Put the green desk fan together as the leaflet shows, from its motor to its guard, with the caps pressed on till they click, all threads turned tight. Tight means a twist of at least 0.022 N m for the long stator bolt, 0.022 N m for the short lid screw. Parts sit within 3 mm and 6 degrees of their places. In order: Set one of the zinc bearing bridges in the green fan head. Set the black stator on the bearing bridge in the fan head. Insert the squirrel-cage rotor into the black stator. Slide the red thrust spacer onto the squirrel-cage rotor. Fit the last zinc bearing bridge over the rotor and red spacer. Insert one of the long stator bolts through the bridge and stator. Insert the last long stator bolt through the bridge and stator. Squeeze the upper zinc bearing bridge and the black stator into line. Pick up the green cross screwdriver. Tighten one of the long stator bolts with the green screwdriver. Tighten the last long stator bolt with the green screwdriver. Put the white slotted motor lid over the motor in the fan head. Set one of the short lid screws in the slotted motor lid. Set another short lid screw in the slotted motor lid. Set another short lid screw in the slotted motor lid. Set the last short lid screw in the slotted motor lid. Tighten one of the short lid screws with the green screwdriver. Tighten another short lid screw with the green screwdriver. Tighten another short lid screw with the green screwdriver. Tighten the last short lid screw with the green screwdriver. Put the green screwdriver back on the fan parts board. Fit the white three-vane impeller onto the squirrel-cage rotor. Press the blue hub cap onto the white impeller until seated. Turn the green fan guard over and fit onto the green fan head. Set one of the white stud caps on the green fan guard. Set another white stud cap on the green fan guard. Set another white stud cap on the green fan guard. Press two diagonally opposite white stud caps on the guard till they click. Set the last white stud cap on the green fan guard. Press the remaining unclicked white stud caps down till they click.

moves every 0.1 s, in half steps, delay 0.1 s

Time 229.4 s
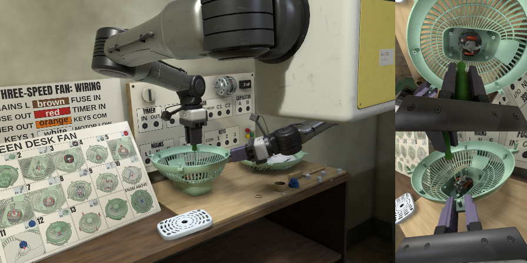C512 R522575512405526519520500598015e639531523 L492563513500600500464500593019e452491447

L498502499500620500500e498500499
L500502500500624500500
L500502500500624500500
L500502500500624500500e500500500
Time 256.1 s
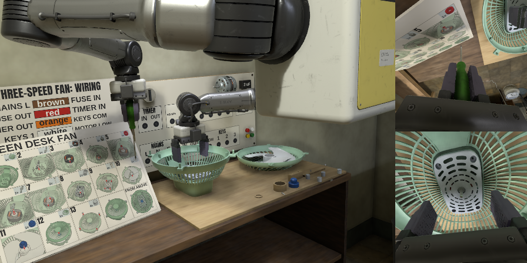C512 R488576518498600501584501554094e570527525 L449537485500600500600500508019e426474409

hold
hold
hold
R531494506500484500494
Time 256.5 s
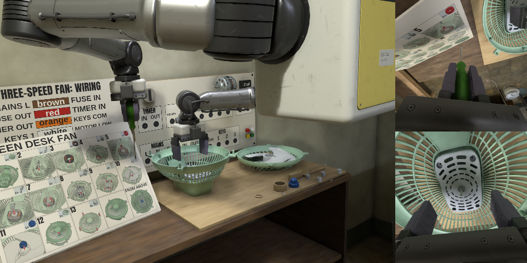C512 R488575518499600501584501554094e570527525 L449537485500600500600500508019e426474409

R563486514501466498500
R589480522501454498500e585490534
R598478524500448500500
R603480525498446499500
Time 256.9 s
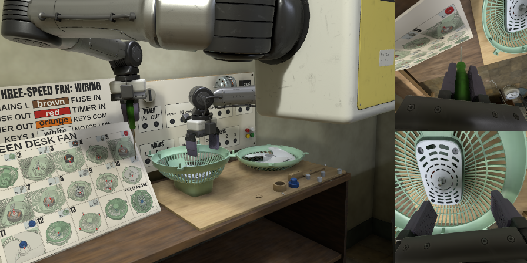C512 R504572522498600501564500577088e586525532 L449537485500600500600500508019e426474409

R603482525500442497494
R598486524501434498500
R592490522501426498494
R589494519500418497500
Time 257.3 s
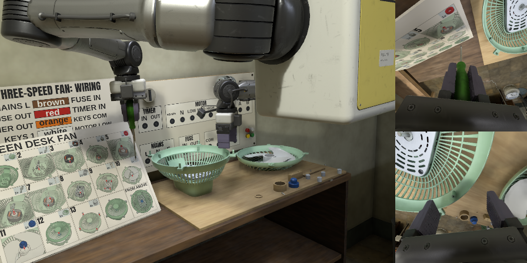C512 R525569527499600502522499598076e607519536 L449537485500600500600500508019e426474409

R586496520500414497494
R585498521498412499500
R588500521498412499494
R588500521501412498500
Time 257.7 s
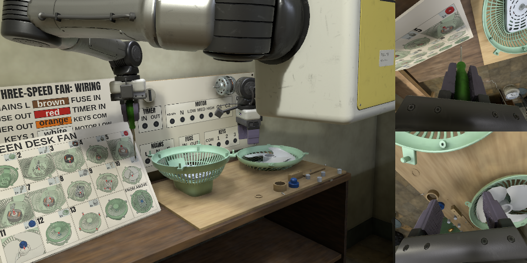C512 R543568532499600501460499592063e625512536 L449537485500600500600500508019e426474409

R586500520501412498494
R586500520498412499500
R588500521498412499494
R587500523500412500500
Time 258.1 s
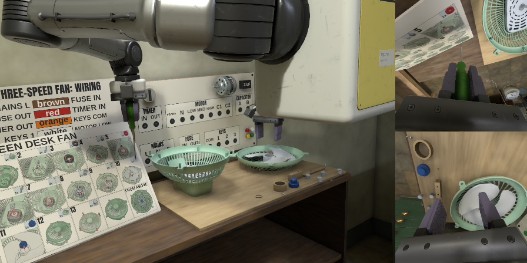C512 R562568536499600500413499550051e642506532 L449537485500600500600500508019e426474409

R585500521501412498494
R586500520501412498500
R585502519498412499494
R579508519498412499500
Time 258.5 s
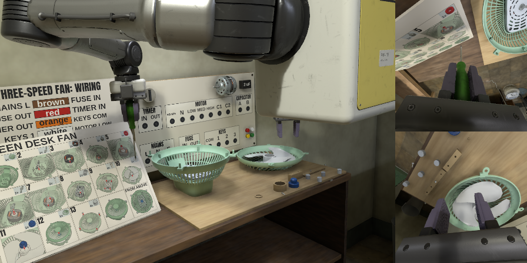C512 R580568540500600500401500489039e657499525 L449537485500600500600500508019e426474409

R569520519500416500494
R557544515500436500500
R547570509500460500494
R526590505501482498500
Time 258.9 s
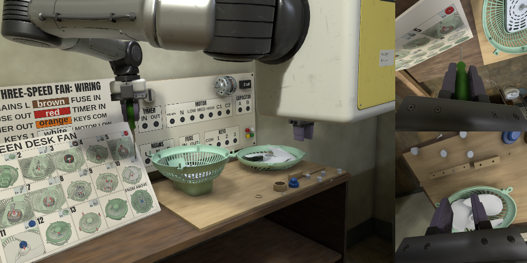C512 R592577543500600500416499445027e664497521 L449537485500600500600500508019e426474409

R510598503501494498494e476528514
R500582500
R499556502500500500494
R500530500
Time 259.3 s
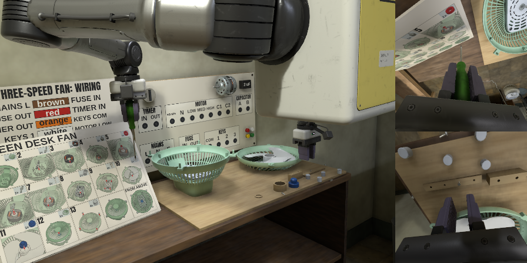C512 R594594544500600500418500443015e659503523 L449537485500600500600500508019e426474409

R500512500
R500502500
hold
hold
R500516500502502501500
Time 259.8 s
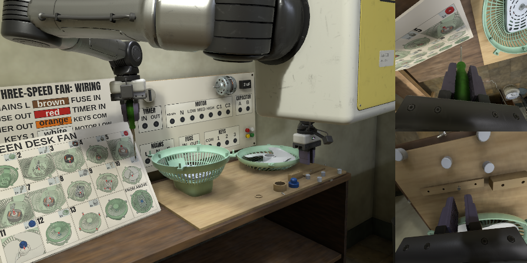C512 R594595544500600500418500443015e658503523 L449537485500600500600500508019e426474409

R502532501
R501534498
R501522498
R500510500
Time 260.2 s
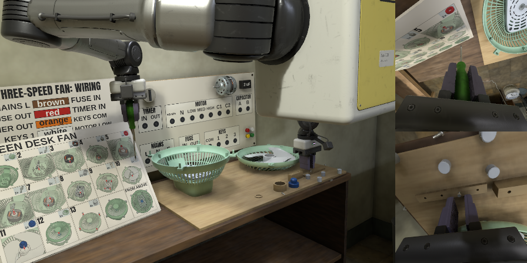C512 R594601543500600500417500444015e657506524 L449537485500600500600500508019e426474409

hold
hold
R500500500500500500497
R500500500500500500496
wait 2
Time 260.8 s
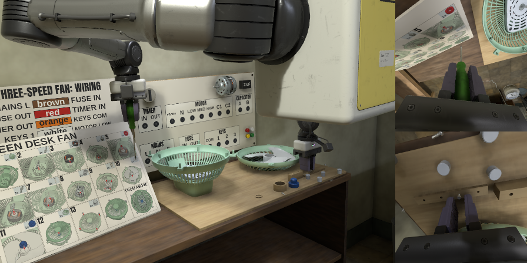C512 R594602544500600500417500444014e657506524 L449537485500600500600500508019e426474409

R500500500500500500497
hold
R500500500500500500497
hold
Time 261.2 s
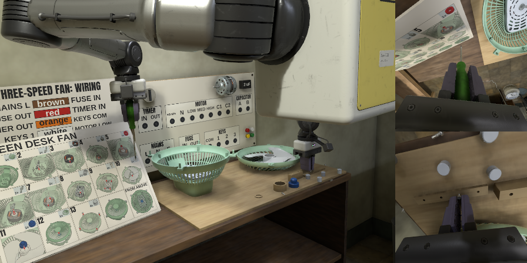C512 R594602544500600500417500444006e657506524 L449537485500600500600500508019e426474409

hold
R500500500500500500508
hold
hold
hold
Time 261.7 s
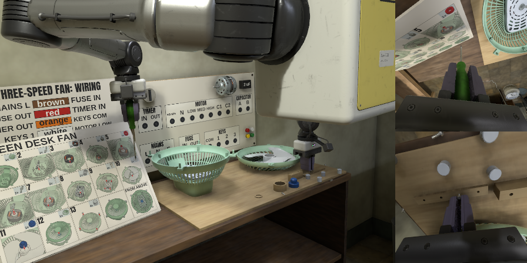C512 R594602544500600500417500444005e657506524 L449537485500600500600500508019e426474409

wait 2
R500490500
R500480500
R502468501
R500462500
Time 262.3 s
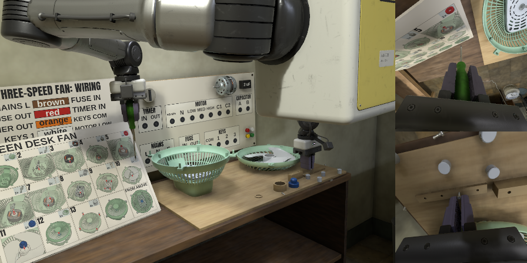C512 R594599543500600500417500444006e658505523 L449537485500600500600500508019e426474409

R500472500
R500488500
hold
hold
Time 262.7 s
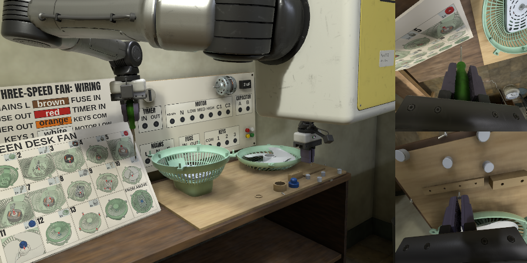C512 R594594544500600500417500444006e659503523 L449537485500600500600500508019e426474409

hold
R486472499500510500500
R471442495500520500500
R461418495500528500500
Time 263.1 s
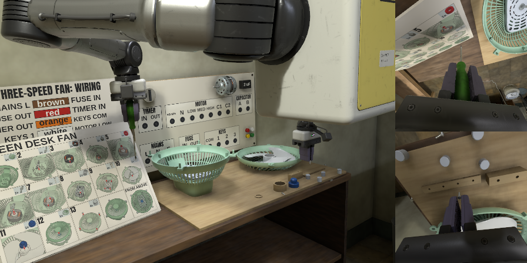C512 R591588543500600501414500450006e660502523 L449537485500600500600500508019e426474409

R455410492500532500500
R442412493500534500500
R429422490500538500500
R413442487499550502500
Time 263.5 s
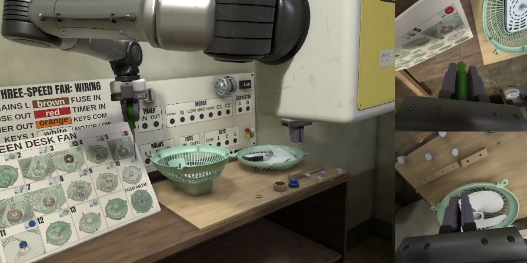C512 R580570542500600501404500473006e656500526 L449537485500600500600500508019e426474409

R403460484499562502500e428514540
R397480485500566500500
R394492485500564500500
R393500484499562502500
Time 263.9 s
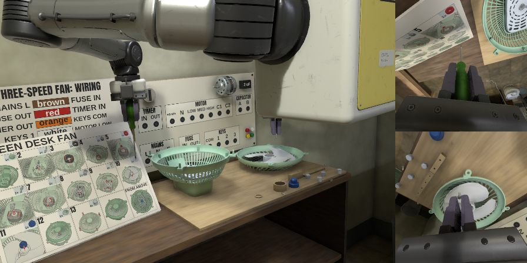C512 R559565538500600501402500518006e639504534 L449537485500600500600500508019e426474409

R393500484499560502500
R393500484500560500500
R393500484500562500500
R393500484500562500500
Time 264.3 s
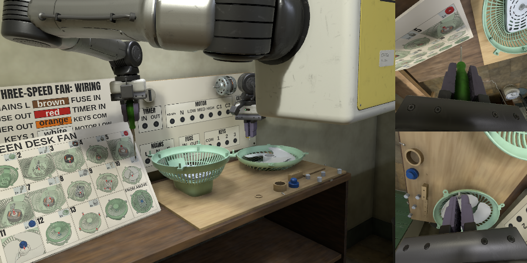C512 R536565535500600500419500558006e618511538 L449537485500600500600500508019e426474409

R394500485500562500500
R393500484502560501500
R393500484502560501500
R393502484500562500500
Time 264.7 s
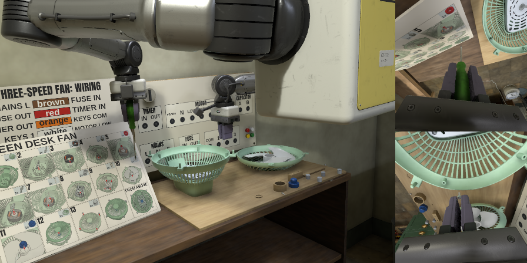C512 R514565532500600500451500587006e595515537 L449537485500600500600500508019e426474409

R394504485500560500500
R397518485502554501500
R403534484502544501500
R414558486502526501500
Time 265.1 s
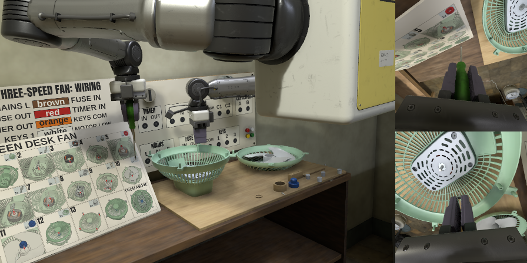C512 R492569528501600500488500599006e574519530 L449537485500600500600500508019e426474409

R427570489
R447568493
R461554497
R480534499
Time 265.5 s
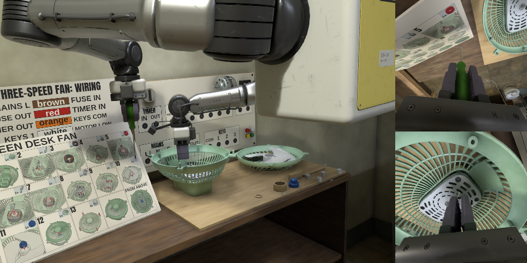C512 R480582526500600500493500600006e560523522 L449537485500600500600500508019e426474409

R490516500
hold
hold
hold
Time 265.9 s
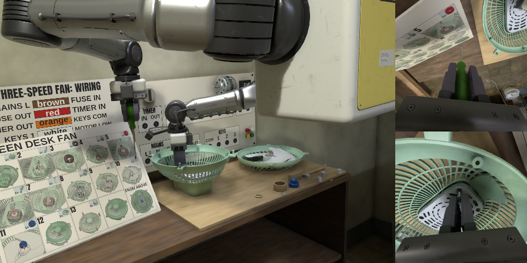C512 R478584526500600501492499600006e559524520 L449537485500600500600500508019e426474409

hold
hold
hold
R502500501
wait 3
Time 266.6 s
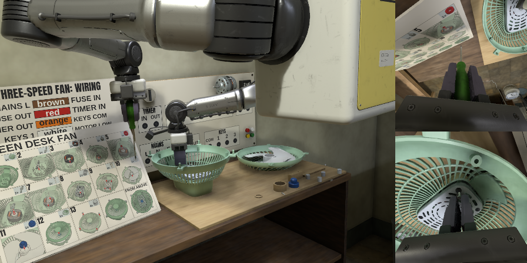C512 R479584526500600501492499600006e559524521 L449537485500600500600500508019e426474409

R498506499500502500500
R498512499500504500500
R500516497500506500500
R500518497500508500500
R498514499
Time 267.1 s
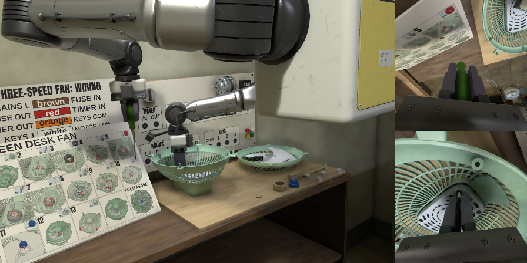C512 R478586526500600501496499600006e559526519 L449537485500600500600500508019e426474409

hold
hold
R500500500
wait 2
R501502498500506500500
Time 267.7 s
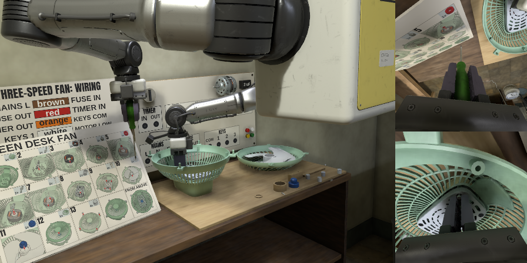C512 R478587526500600501497499600006e558526519 L449537485500600500600500508019e426474409

R501502498500512500500
hold
hold
hold
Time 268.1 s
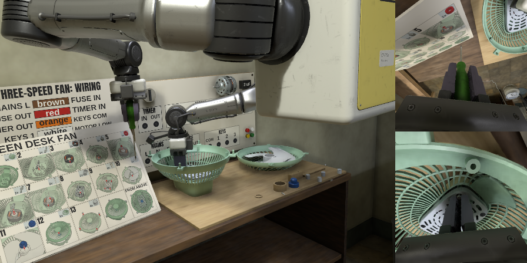C512 R478588526500600501502499600006e558526519 L449537485500600500600500508019e426474409

R500500500500500500510
R500500500500500500507
hold
hold
hold
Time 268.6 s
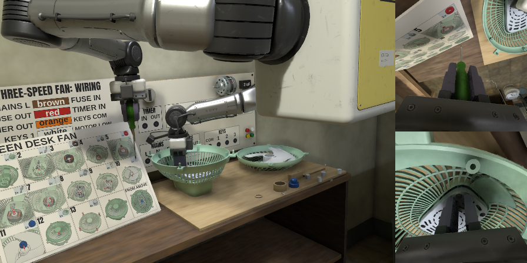C512 R478588526500600501502499600013e558526519 L449537485500600500600500508019e426474409

hold
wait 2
R500486500
R500470500
R500458500
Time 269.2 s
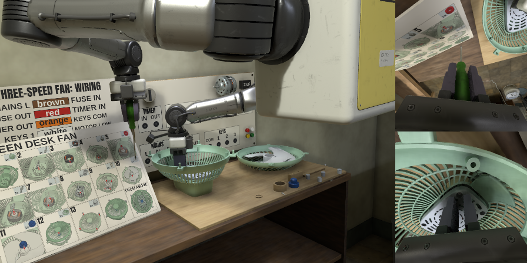C512 R478585526500600501502499600013e559525520 L449537485500600500600500508019e426474409

R502458501
R500472500
R500488500
hold
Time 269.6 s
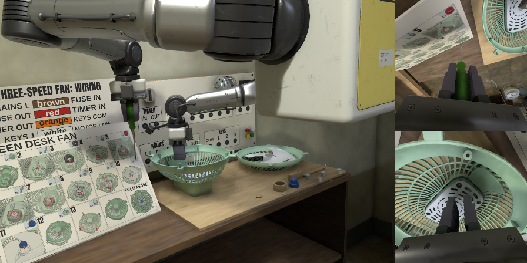C512 R479579526500600501502499600013e560523522 L449537485500600500600500508019e426474409

hold
hold
R531490509500498500503
R563478517500494500505
R594468526500492500500
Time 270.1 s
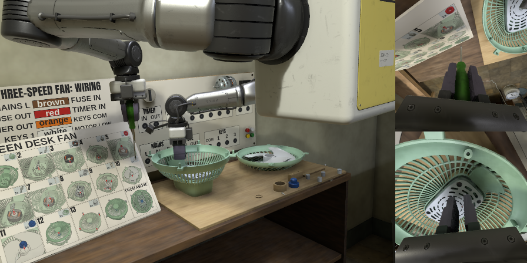C512 R482577527500600501501499600013e566522526 L449536485500600500600500508019e426474409

R603464528498492499503
R606464528498490499500
R606464528498490499503
R607468529500490500500
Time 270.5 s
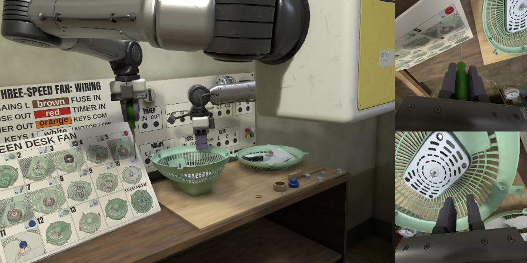C512 R503570532500600501494499600023e588519535 L449537485500600500600500508019e426474409

R609472530500490500500
R612480530498486499500
R612484530498480499500
R612492530498478499500
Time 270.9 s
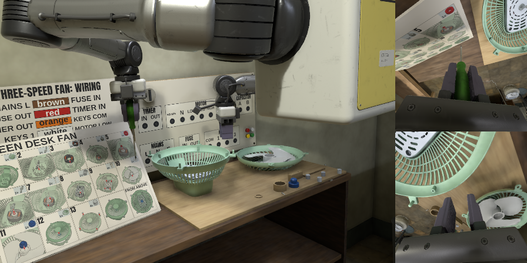C512 R526565539500600500485500599023e611514538 L449537485500600500600500508019e426474409

R612496530500478500500
R613500528500478500500
R612500530500478500500
R612502530498476499500
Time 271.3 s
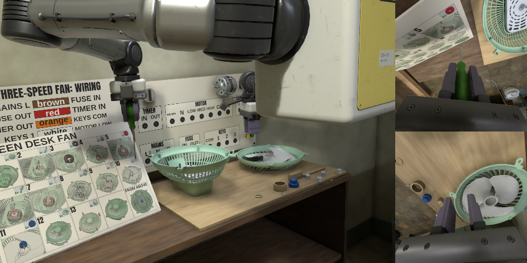C512 R550564545500600501469499595023e634509535 L449537485500600500600500508019e426474409

R610504528498476499500
R610514528500478500500
R607524529500480500500
R604538529500486500500
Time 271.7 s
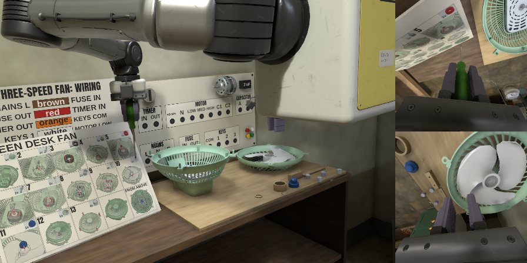C512 R573566551499600500454500589023e652503528 L449537485500600500600500508019e426474409

R599550527500492500500
R594560523500494500500
R591566524500494500500
R588570524
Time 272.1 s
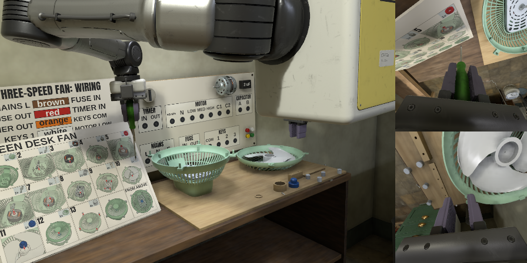C512 R594577556499600500448500585023e662500521 L449537485500600500600500508019e426474409

R588572524501496498500
R587570523501494498500
R585566521500494500500
R566552517
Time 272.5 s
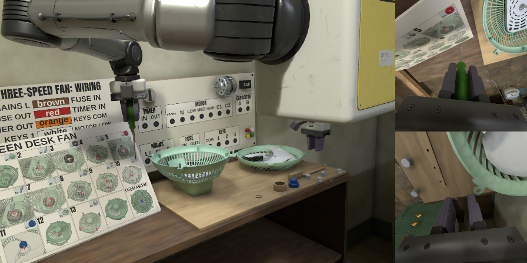C512 R612592561500600500445500583023e666500519 L449537485500600500600500508019e426474409

R544536512500498500500
R521518506
R509508502
hold
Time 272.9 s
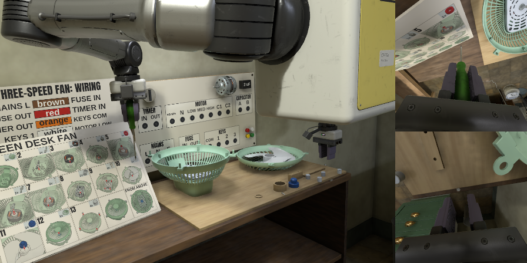C512 R620598564500600500444500583023e666501518 L449537485500600500600500508019e426474409

hold
hold
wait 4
R496500499500536500500
R494500498500574500500
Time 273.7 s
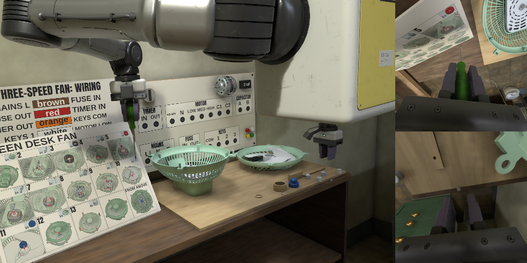C512 R620598564500600500445500584023e666502518 L449537485500600500600500508019e426474409

R494500498500592500500e498494503
R496500499501592498497
R494500501501592498500
R494502498500592500496
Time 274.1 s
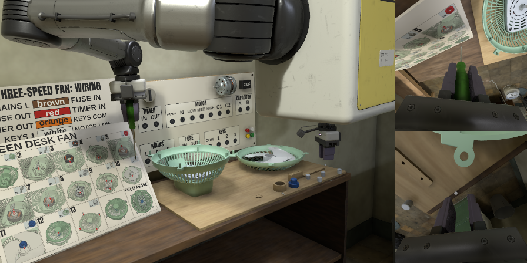C512 R619598563500600500507500600023e665501519 L449537485500600500600500508019e426474409

R494500498500594500500
R494500498500594500500
R493500499500592500500
R494500498500592500500
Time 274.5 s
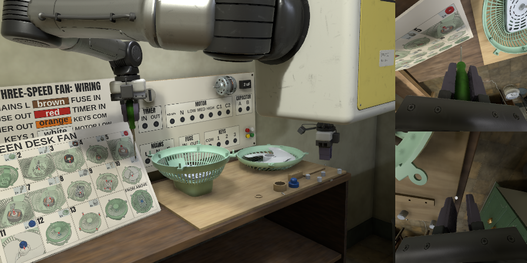C512 R618599563500600500568500573019e665502519 L449537485500600500600500508019e426474409

R494500498500592500500
R494500498500592500500
R494500498500592500500
R494500498500594500497
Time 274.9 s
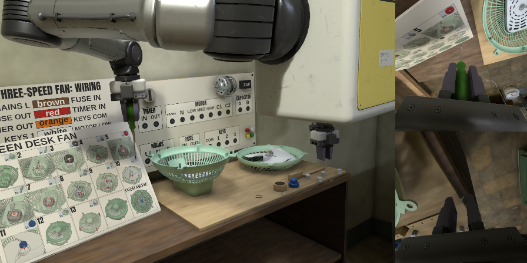C512 R617598562500600500599500516019e665503519 L449537485500600500600500508019e426474409

R493500499500594500497
R496500499500592500500
R496500499500592500496
R494500498500592500500e498496503
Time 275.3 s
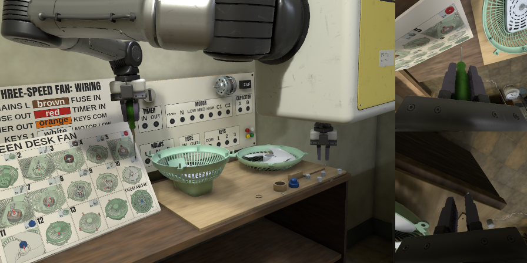C512 R616598562500600500587500451015e665503519 L449537485500600500600500508019e426474409

R493500499500592500500
R493500499500594500500
R496502499500594500500
R494500498500590500500
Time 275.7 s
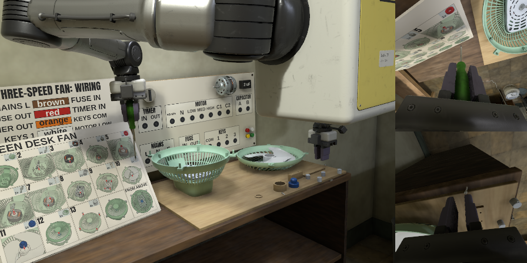C512 R614599562500600500537500407015e664504519 L449537485500600500600500508019e426474409

R496500499500578500500
R496500499500562500500
R498500499500538500500
R498500499500518500500
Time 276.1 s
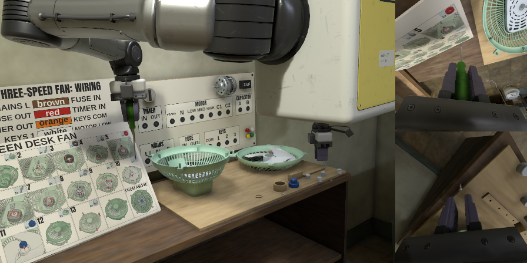C512 R613599562500600500486500401015e664504519 L449537485500600500600500508019e426474409

R500500500500506500500
R500500500500502500500
hold
hold
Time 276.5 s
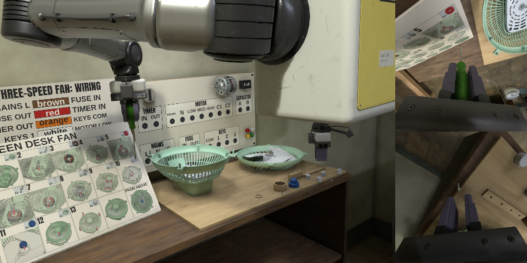C512 R613599562500600500481500402015e664504519 L449537485500600500600500508019e426474409

R502516501
R502530501
R500532500
R500522500
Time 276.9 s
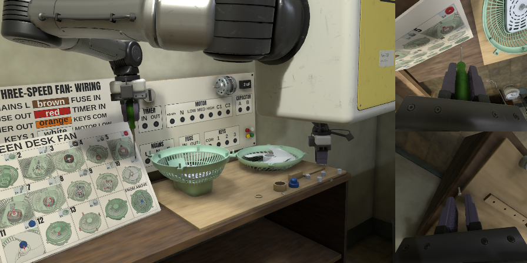C512 R613603562500600500482500402015e662507520 L449537485500600500600500508019e426474409

R502510501
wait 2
R498500499500500500497
R500500500500500500496
R500500500
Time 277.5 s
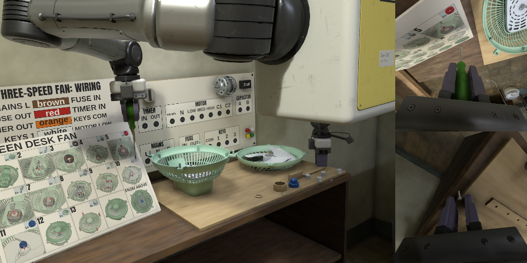C512 R614605562500600500482500402015e662507520 L449537485500600500600500508019e426474409

hold
R500500500500500500497
hold
R500500500500500500497
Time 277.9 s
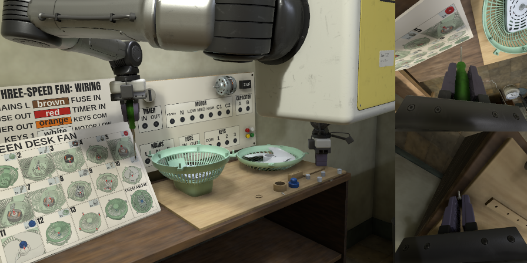C512 R614605562500600500482500402007e662507520 L449537485500600500600500508019e426474409

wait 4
R500500500500500500508
hold
hold
hold
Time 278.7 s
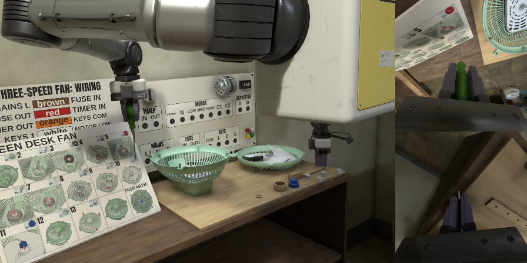C512 R614605562500600500482500402005e662507520 L449537485500600500600500508019e426474409

hold
hold
hold
R489478489500494500500
R473458473500488500500
